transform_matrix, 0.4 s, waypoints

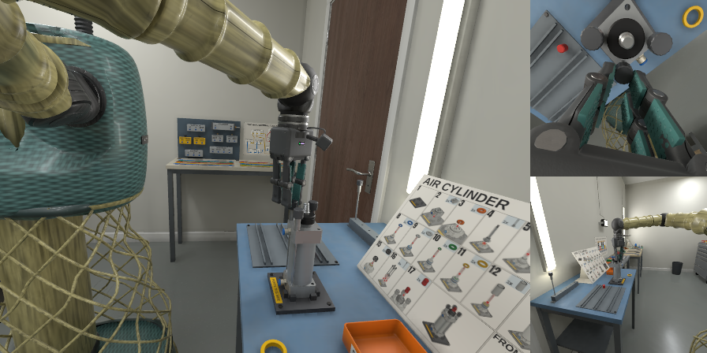R 605 -365 218, 0 0 -100, -85 -53 1, 20. Base. Camera 471 -862 376, 16 96 -22, 99 -15 6
matrix: 0.529 -0.848 -0.003 0.605 -0.848 -0.529 -0.005 -0.365 0.002 0.005 -1.000 0.218; gripper: 0.020
base: 0.000 0.000 0.000

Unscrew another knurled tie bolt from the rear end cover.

matrix: 0.978 -0.207 -0.004 0.597 -0.207 -0.978 -0.001 -0.377 -0.004 0.002 -1.000 0.219; gripper: 0.012
